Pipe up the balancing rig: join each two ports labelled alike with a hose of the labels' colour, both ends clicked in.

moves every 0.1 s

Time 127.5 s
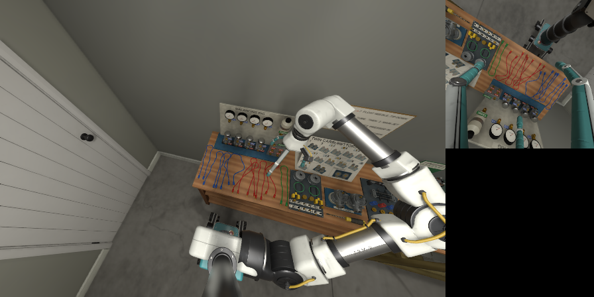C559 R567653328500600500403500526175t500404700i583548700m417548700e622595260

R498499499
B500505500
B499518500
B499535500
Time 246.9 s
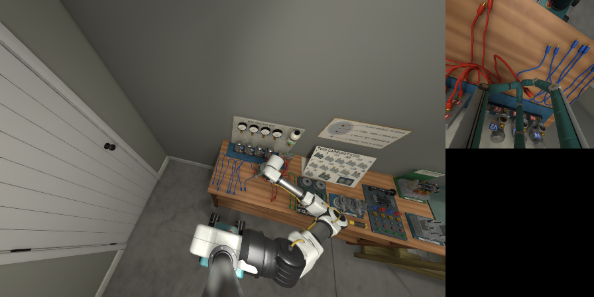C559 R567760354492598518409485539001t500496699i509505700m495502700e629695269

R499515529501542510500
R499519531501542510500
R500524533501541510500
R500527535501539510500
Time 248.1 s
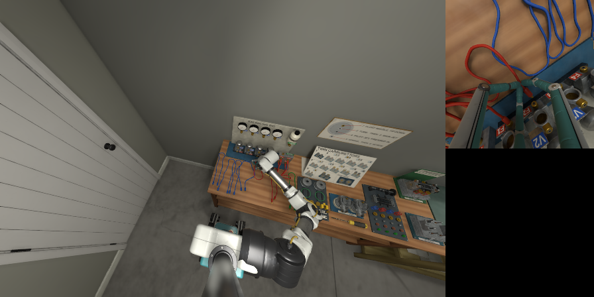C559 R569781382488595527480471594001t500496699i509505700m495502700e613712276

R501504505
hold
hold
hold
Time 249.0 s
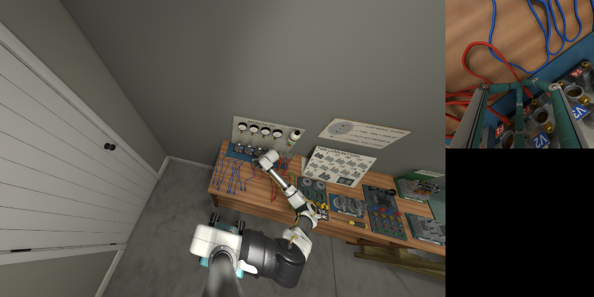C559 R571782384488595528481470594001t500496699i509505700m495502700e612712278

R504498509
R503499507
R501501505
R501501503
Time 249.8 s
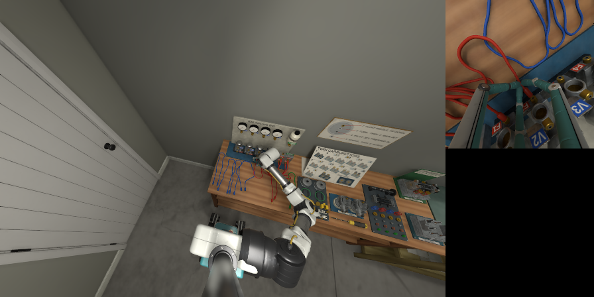C559 R572783388488595528482471594001t500495699i509505700m495502700e610712281

R500500503
R499498504
R499495504
R498493504
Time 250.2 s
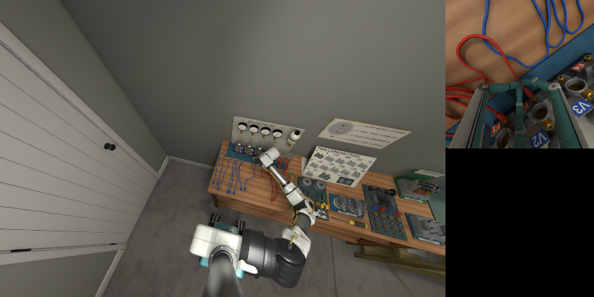C559 R573783389488595527482471594001t500495699i510504700m495502699e610712281

R498491504
R498491505
R498491505
R498493505
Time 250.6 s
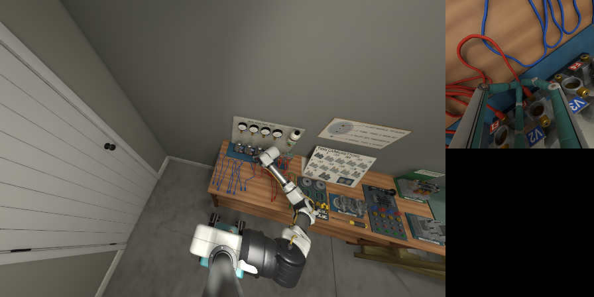C559 R572781389488596527481471594001t500495699i510503700m495501699e609711283

R499494504
hold
hold
hold
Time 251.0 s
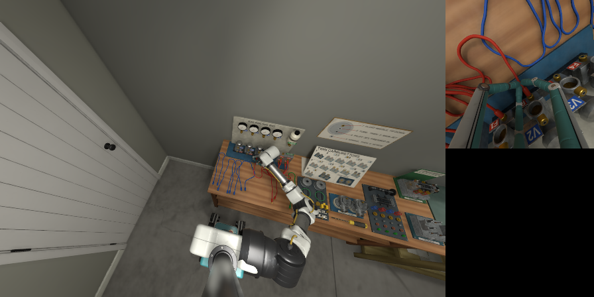C559 R572780390488596527481471594001t500495699i510503700m495501699e609711283

R500496505t500526488i464481480m533483481
R501496507i462481479m534482480
R502495511t500527487
R503495514
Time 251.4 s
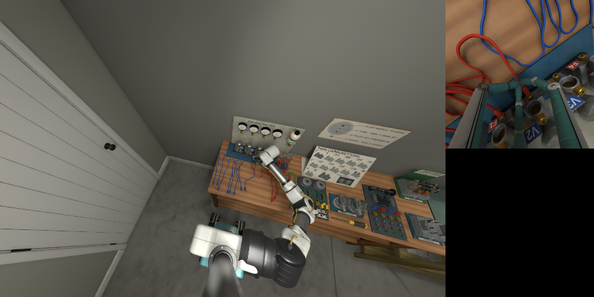C559 R572780391488596527481471594001t500494699i510502700m496499699e609711284

R503494516
R503494518
R502494518
R501494516
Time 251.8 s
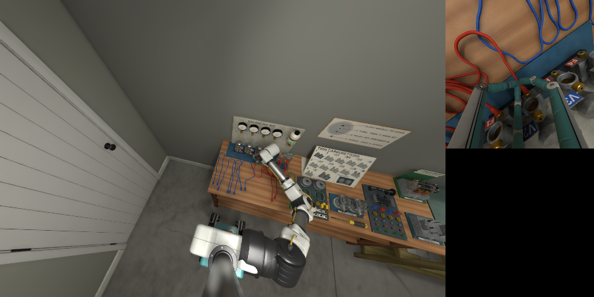C559 R573780394488596526481472594004t500491699i510498700m496496699e608710287

hold
hold
hold
hold
R500495506e505497498
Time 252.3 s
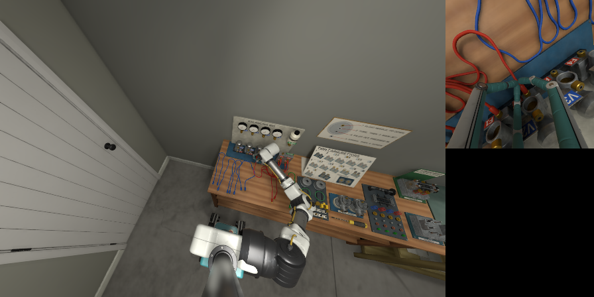C559 R573780395488596525481473594005t500490699i510496700m496495698e607710289

R499497501
R498498496
R497499494t500531487i462488480m532487482
R497499494t500522491i472492486m523493488
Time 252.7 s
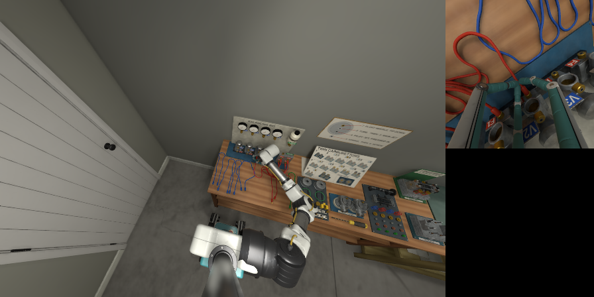C559 R572780392488596527481471594003t500492699i510498700m496496698e608710286

Rt500504497i490502495m504503496
Rt500492500i503509499m491511500
Rt500489502i505510501m489511502
Rt500488503i504510501m489511503
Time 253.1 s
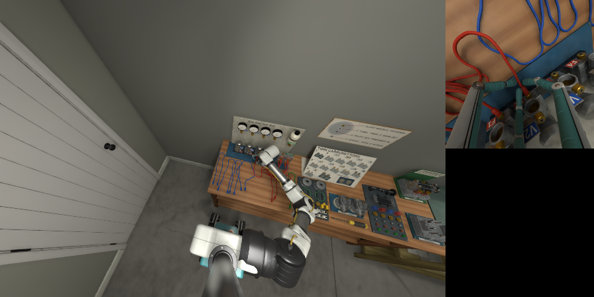C559 R572780391488595528482470594018t500484700i514508699m487506699e609710284

Ri503503501m493507502
Rt500499500i501500500m496505501
Rt500502499m501500500
R499499498m502498500
hold
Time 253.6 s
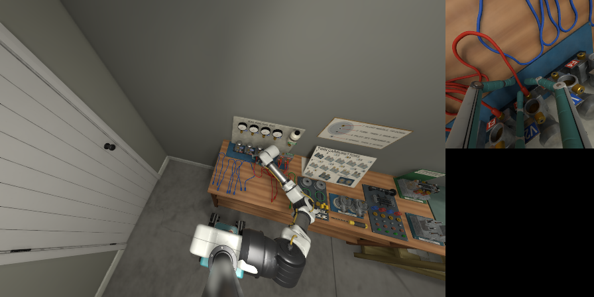C559 R572780391488595528482470594025t500482699i516509700m483511700e609710284

R499496496m502498499
R499492495
R498485488
R496478482
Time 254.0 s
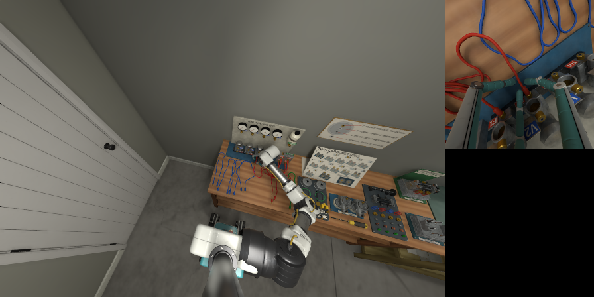C559 R572779390488595528482470594023t500482699i516509700m485509699e610710283

R494472472500497499500
R494468465500495498500
R495470460500489497500
R497473458500483495500
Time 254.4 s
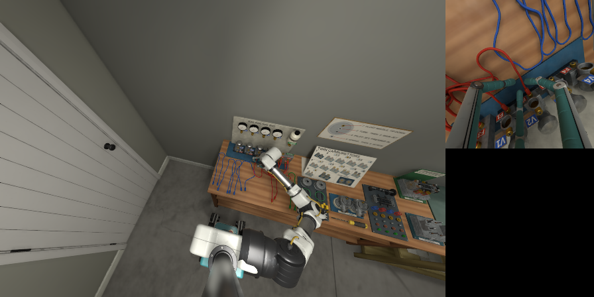C559 R571770380489595528477470593023t500482699i516509700m485509699e616708277

R500480460499476493500
R503486464499470491500
R507491469498465490500
R508495471498461490500
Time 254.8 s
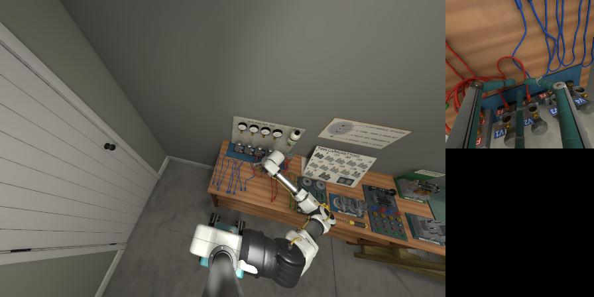C559 R571765368490596524449474582023t500482699i516509700m485509699e623703271

R510495473498460490500
R510496473498459491500
R510496473498459491500
R510496473498459492500
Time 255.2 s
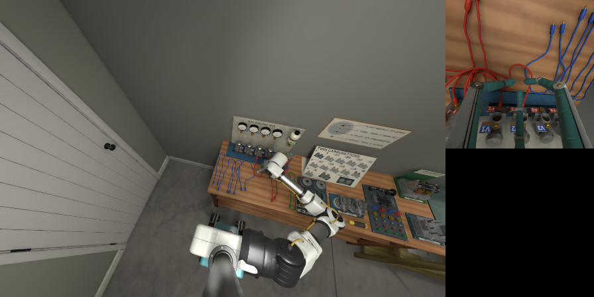C559 R574764361490598519419481556023t500482699i516509700m485509699e628697268

R510497473498458492500
R511497473497458493500
R510496473497458493500
R510496473497458494500
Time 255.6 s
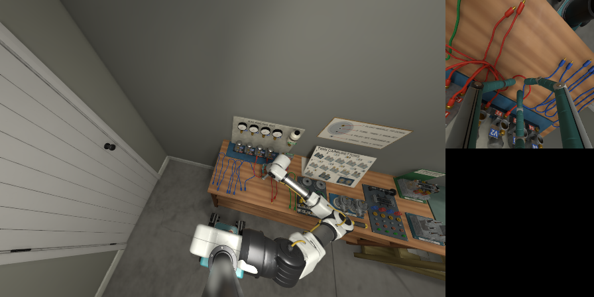C559 R578763352492599512402490515023t500482699i516509700m485509699e632692265

R510496473497458495500
R510496473497458496500e512481487
R510496474497458497500
R510497473497458497500
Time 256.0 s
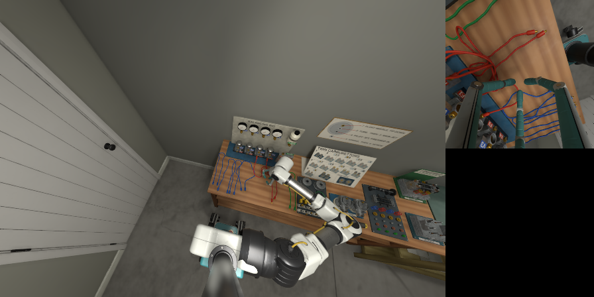C559 R582763342493600505407495464023t500482699i516509700m485509699e636687261

R510498474497458498500
R510499473497458498500
R510501473496458499500
R510503473496458499500
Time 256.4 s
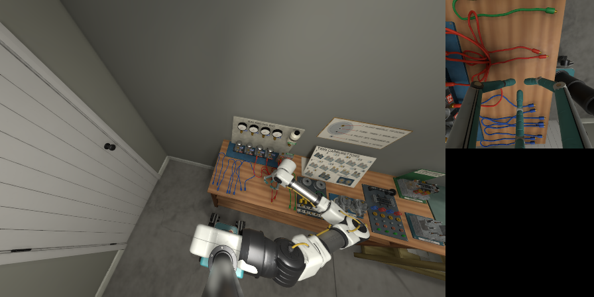C559 R586763334494600499432495427023t500482699i516509700m485509699e638683257

R510507473496458500500
R510510473496458501500
R510513473496458502500
R511514474496458503500
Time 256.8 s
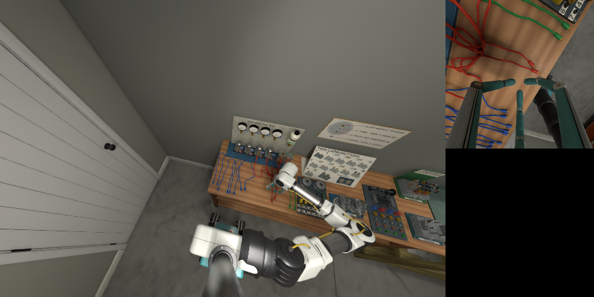C559 R590766325496600492472491404023t500482699i516509700m485509699e640681253

R510515474496459503500
R510514475496461503500
R508513477496465503500
R506510481497470503500
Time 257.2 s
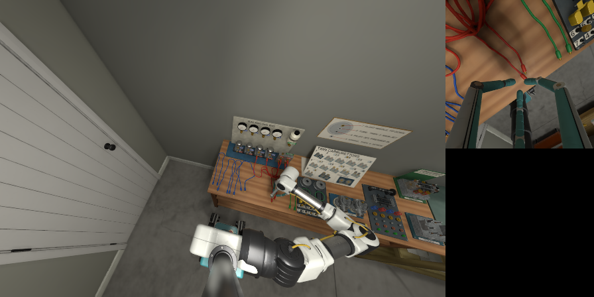C559 R593771317497599486515487402023t500482699i516509700m485509699e641680250

R505507486498478503500
R503505490498484502500
R501502494499491501500
hold
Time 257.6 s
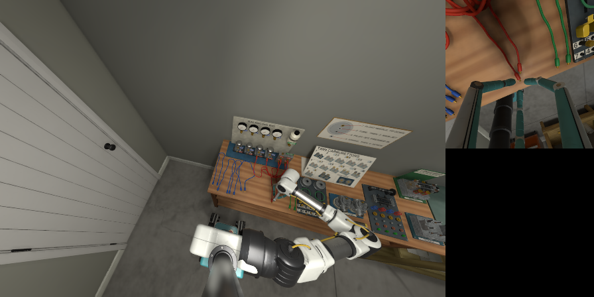C559 R595773313498599483536485408023t500482699i516509700m485509699e641680248

R499499499
R499499499
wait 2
R498503502501501500500
R498509506502501500500
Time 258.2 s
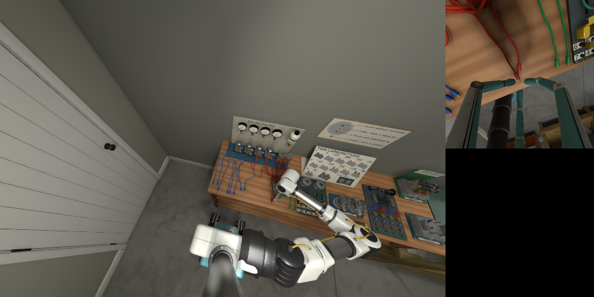C559 R595773313498599483537485408023t500482699i516509700m485509699e641680248

R497518513503503499500
R496526518504504499500
R496531520505504499500
R496532518505504499500e494513509
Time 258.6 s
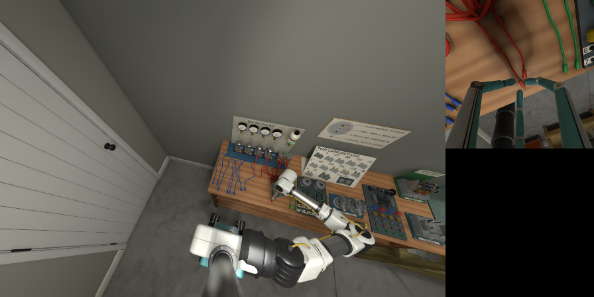C559 R594779317498599486534488407023t500482699i516509700m485509699e639684251

R497529511
R497524504
R497516497
R497510492
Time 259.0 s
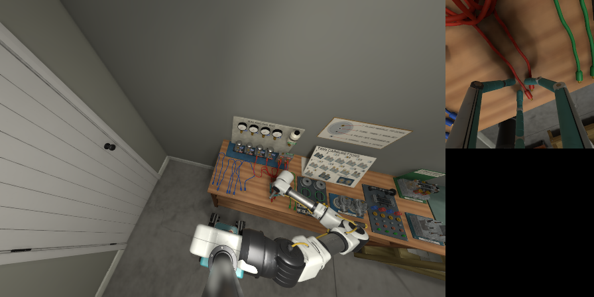C559 R594789321498599490531491405023t500482699i516509700m485509699e638687253

R497504490501500500500
R498502490t500502500i498499500m502499500
Rt500504500i496498500m504498500
R499501496t500504500i496498500
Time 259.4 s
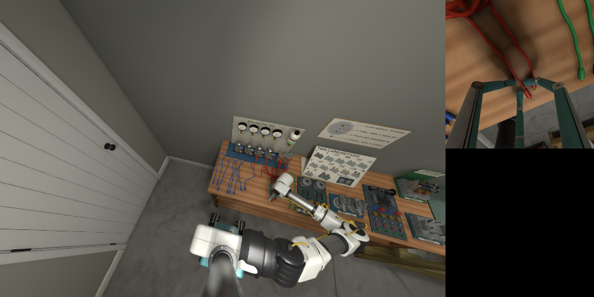C559 R593790318498600491531492405018t500484699i513507699m487508699e638687251

Rt500504500i496498500m503498500
Rt500504500i496498500m503498500
Rt500504500i496498500m503498500
Rt500504500i496497500m504498500
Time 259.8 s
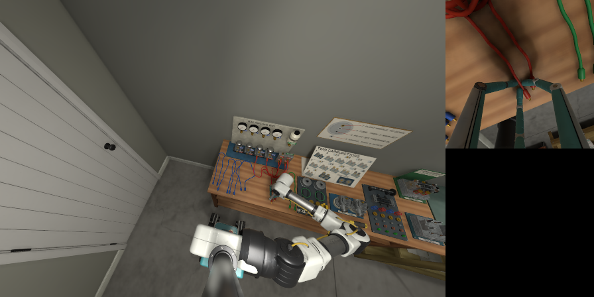C559 R593790318498600491531492405011t500488699i510506700m490506699e638687251

Rt500504500i495497500m504497500
Rt500505500i494497500m505497500
Rt500506500i493496499m506497499
Rt500507500i497498499m507496499
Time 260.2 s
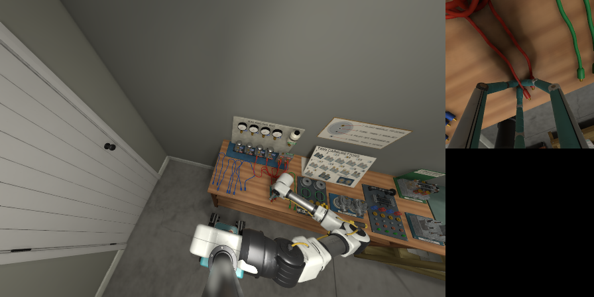C559 R593790318498600491531492405008t500490701i509505701m490506701e639687251

R499498498t500502499m508496498
R499494498m508496498
R499487498m507496499
R498480499m507497499
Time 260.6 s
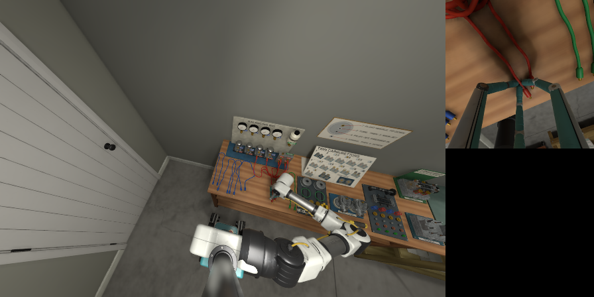C559 R593789318498600491531492405006t500490700i511505701m494502701e639686250

R498479499t500503499i494497498m504498498
R499482500t500510496i485493494m511494494
R499488500t500516494i478489490m519490490
Rt500518493i474486488m524488488
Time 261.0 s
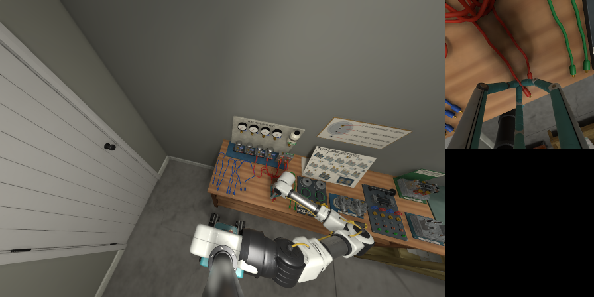C559 R593783318498600491531492405003t500492699i510505701m495502700e639684250

hold
hold
hold
R495495502500503500500t500522490i467483483m531484483
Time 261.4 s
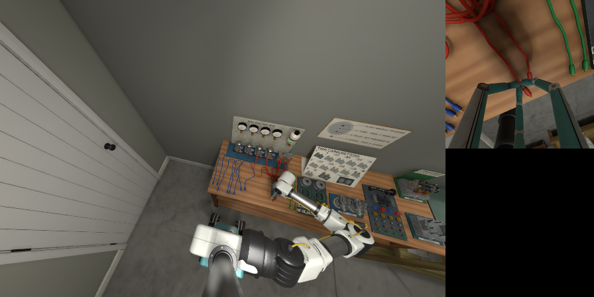C559 R593783318498600491531492405002t500494699i510504701m495501700e639684250

R491490506501506499500t500523490i465482482m532483482
R483481512501512499500i465481481m533482481
R475473519502518498500
R465463526502526499500t500522490
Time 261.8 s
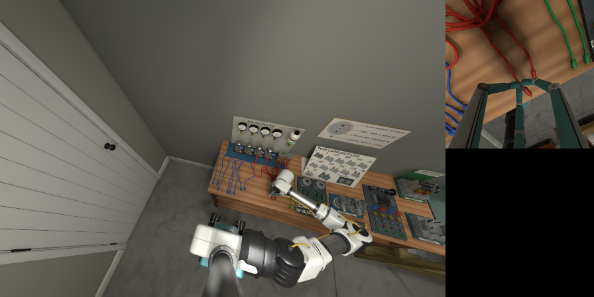C559 R589779321498600492521492403001t500495698i510504700m496501700e639685253

R458456532503532499500
R455455535503536499500
R456458535503539499500
R459466533503541499500
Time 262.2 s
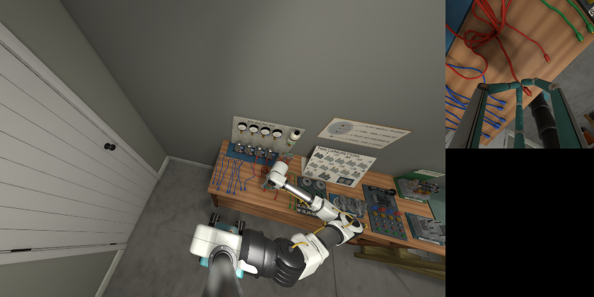C559 R576766332497600496485496401001t500495698i510504700m496501700e635687263

R463474530503542500500
R468484527503543500500
R472491525504543501500
R475496523504544502500
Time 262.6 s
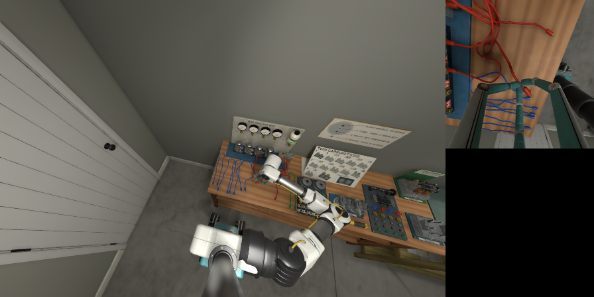C559 R566759342496600501442498419001t500495698i510504700m496501700e629691273

R476498522503544502500
R477499522503544503500
R476499522503544503500
R476499522503544504500
